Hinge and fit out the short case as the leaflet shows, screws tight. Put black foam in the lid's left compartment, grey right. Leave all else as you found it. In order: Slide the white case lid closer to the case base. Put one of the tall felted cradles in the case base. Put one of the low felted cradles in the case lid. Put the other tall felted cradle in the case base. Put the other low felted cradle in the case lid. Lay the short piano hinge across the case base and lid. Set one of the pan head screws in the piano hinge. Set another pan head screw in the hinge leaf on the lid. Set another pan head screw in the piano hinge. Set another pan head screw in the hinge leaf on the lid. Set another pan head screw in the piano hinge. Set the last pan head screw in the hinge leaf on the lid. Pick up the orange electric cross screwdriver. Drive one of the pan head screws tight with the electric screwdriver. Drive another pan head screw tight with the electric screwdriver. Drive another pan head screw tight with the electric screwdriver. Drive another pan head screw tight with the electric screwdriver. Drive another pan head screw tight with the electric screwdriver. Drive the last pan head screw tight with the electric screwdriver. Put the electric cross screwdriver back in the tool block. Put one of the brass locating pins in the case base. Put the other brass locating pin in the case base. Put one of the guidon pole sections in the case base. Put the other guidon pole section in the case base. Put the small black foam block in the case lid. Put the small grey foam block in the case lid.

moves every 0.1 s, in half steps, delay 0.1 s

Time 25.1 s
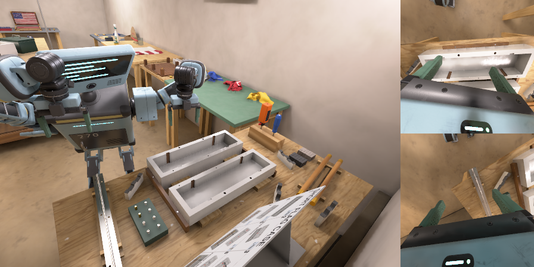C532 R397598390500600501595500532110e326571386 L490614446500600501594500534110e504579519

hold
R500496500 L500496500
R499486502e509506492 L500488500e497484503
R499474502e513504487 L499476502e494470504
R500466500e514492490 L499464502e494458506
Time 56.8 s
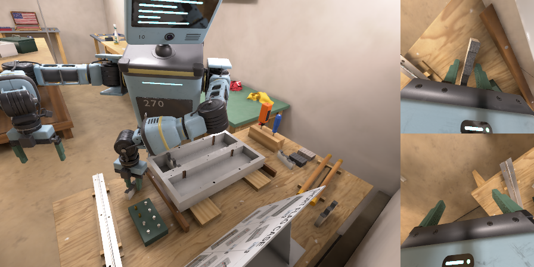C532 R371624385500600500598500519110e326569448 L444657388500600500597500474036e517579401

L500500500500500500464
hold
hold
hold
hold
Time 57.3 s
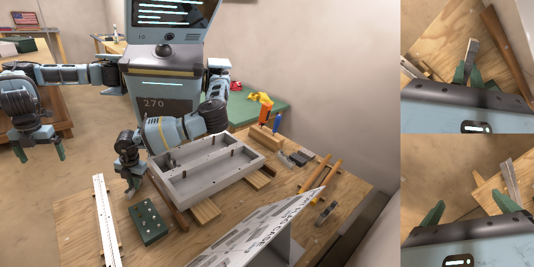C532 R371624385500600500598500519110e326569448 L444657388500600500597500474014e517579401

hold
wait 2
L502470501500494500500e507476498
L506438500500484500500e513458498
L521418498500474500500e534448498
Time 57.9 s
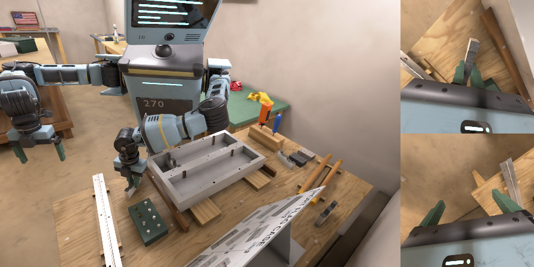C532 R370624385500600500598500519110e326569448 L445651388500600500598500479014e519574401

L540414500502466501500e546444500
L563422501502464501500
L580434500500464500500
L592456502502462501500
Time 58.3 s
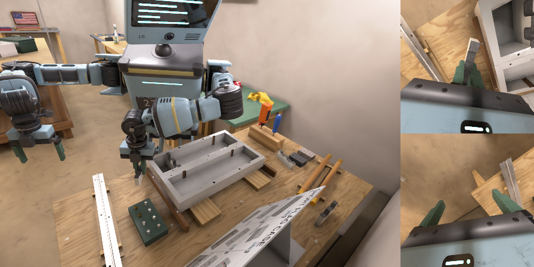C532 R371624385500600500598500519110e326569448 L458634388499600500600501506014e533563401

L599466500502462501500
L601478501501464498500e595478524
L603484499501464498500e589476531
L603488499503462499500
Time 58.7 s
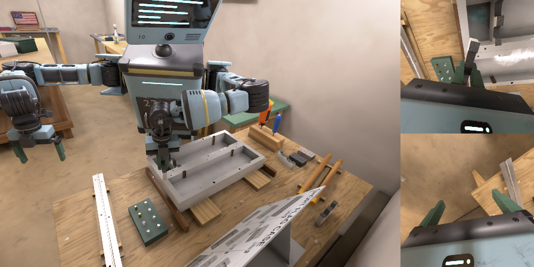C532 R371624385500600500598500519110e326569448 L480629387499600500594501534014e554558406

L601490501502464501500
L588506501500468500500
L567518500501474498500
L538530500501484498500
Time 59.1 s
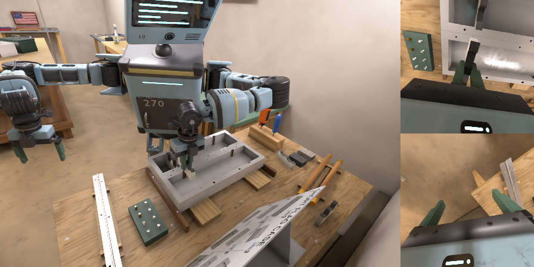C532 R371624385500600500598500519110e326569448 L499629387499600500583500556014e571559414

L513534498500492500500
L500526500
L498512499
L500502500
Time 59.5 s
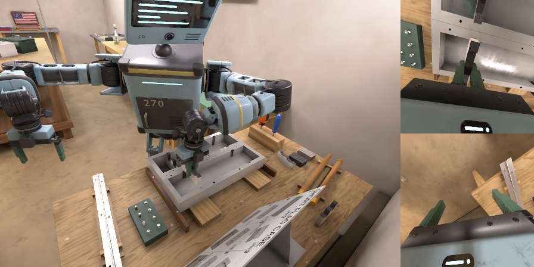C532 R371624385500600500598500519110e326569448 L501635387499600500581500559014e572562414

hold
hold
hold
L502508501
L504516499e502500501
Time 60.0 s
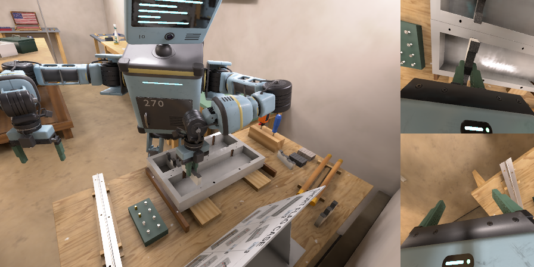C532 R371624385500600500598500519110e326569448 L501635387499600500581500559014e572562414

L503520499
L500516500
L500514500
L500510500
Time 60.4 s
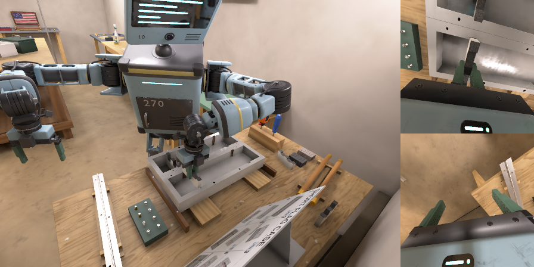C532 R371624385500600500598500519110e326569448 L501639387499600500581500559014e572563414

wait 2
L500500500
hold
L500502500
L500516500
L500532500
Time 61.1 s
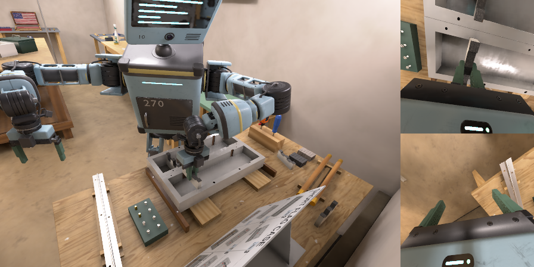C532 R371624385500600500598500519110e326569448 L501640387499600500581501559014e572564414

L500540500
L500538500
L500528500
L500516500
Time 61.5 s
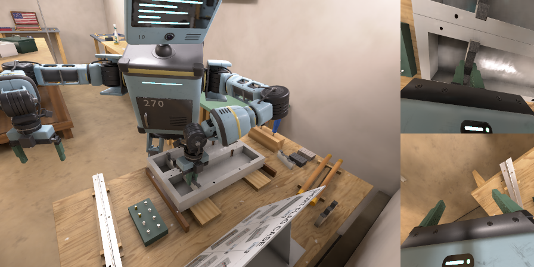C532 R371624385500600500598500519110e326569448 L501648387499600501581500559014e571569413

hold
hold
L500502500502500501514
hold
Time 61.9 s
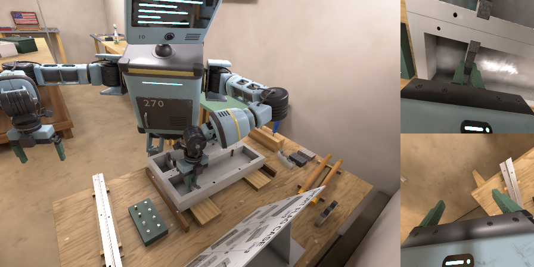C532 R371624385500600500598500519110e326569448 L501649387499600500581500559014e571569413

hold
hold
hold
hold
L500474500
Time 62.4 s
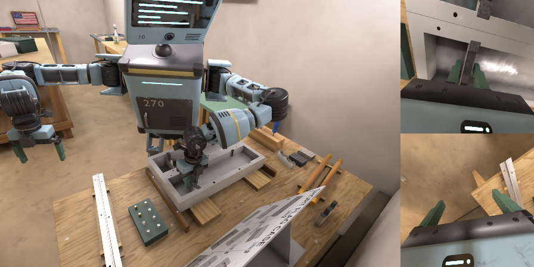C532 R371624385500600500598500519110e326569448 L501650387499600501581500559028e571569412

L502446501500498500500e506470506
L508436502498494499500e513460513
L520444504500490500503e523466520
L547456503500480500500
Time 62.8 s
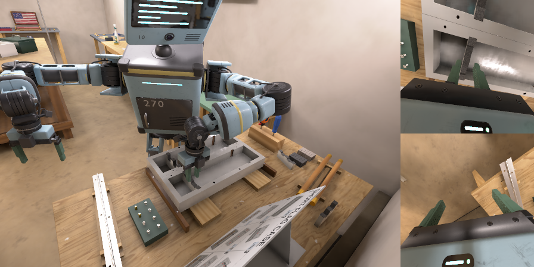C532 R370624385500600500598500519110e326569448 L503637388499600500578501562030e574562415

L578474504500472500503
L597486506500468500500
L606492504500464500500
L606496503500464500500e563506571
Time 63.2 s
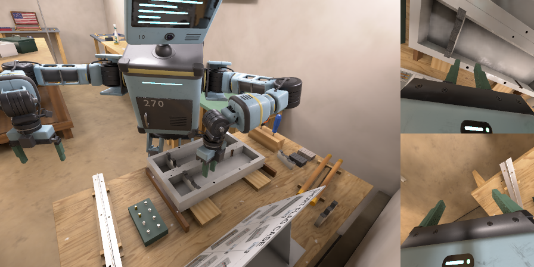C532 R371624385500600500598500519110e326569448 L523633388499600500561501579033e589563428

L605496500502464501504e555504570
L606496498502464501500
L607496494501464498503
L607500492501464498500
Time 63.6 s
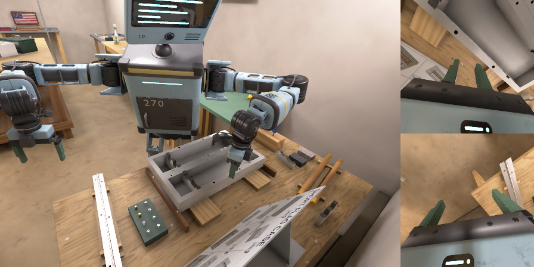C532 R371624385500600500598500519110e326569448 L547632388499600500537500593040e600565443

L605496487500464500500
L604496483500466500500
L603496479501466498500e513500531
L605496475501464498500
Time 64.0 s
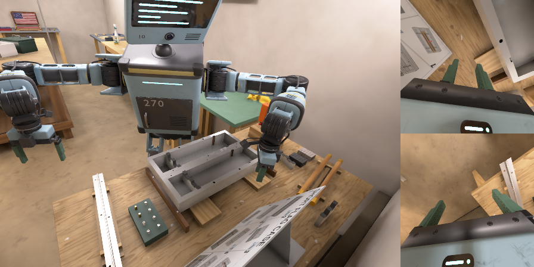C532 R371624385500600500598500519110e326569448 L570632384499600500511500599040e605567453

L604496470500464500500
L602500470500464500500
L601496465499464497500
L598494462499464497500
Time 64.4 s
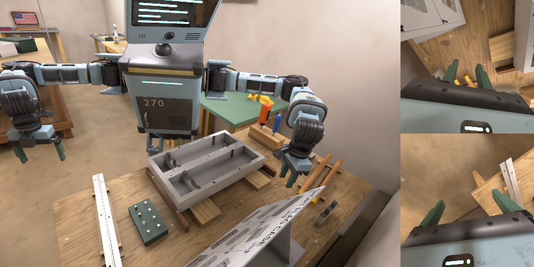C532 R371624385500600500598500519110e326569448 L593631377499600500483500599040e605568453

L597496460500464500500e486492466
L598498456500466500500
L596498455499466497500
L582510461499468497500
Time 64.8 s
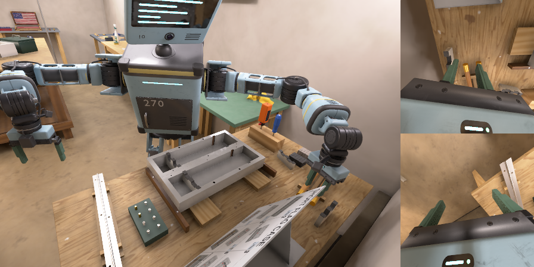C532 R371624385500600500598500519110e326569448 L615630368499600500457500590040e601567444

L565524468501474498500
L538536481501484498500
L512538489498492499500
L501526496
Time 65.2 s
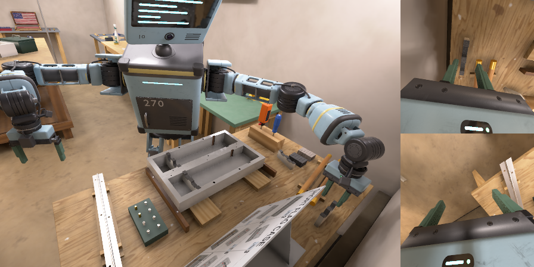C532 R371624385500600500598500519110e326569448 L624637364499600500445500584040e595572435

hold
L498502499
hold
hold
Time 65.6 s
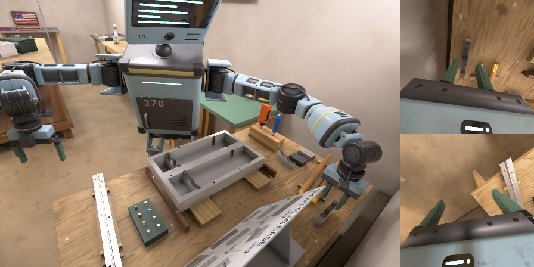C532 R371624385500600500598500519110e326569448 L624638364500600500445500584040e595572435

hold
L510518501500496500497
L518538504500492500496
L516554501500492500500
L511558499501494498500
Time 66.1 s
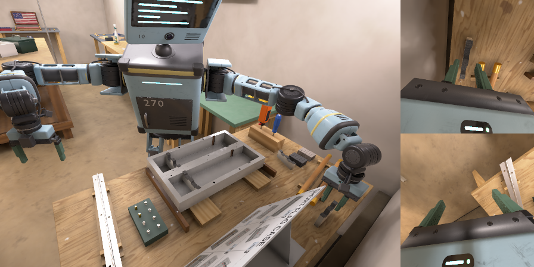C532 R371624385500600500598500519110e326569448 L626644364500600500442500581036e594576433

L504546499
L502528501500500500500
hold
L500504500
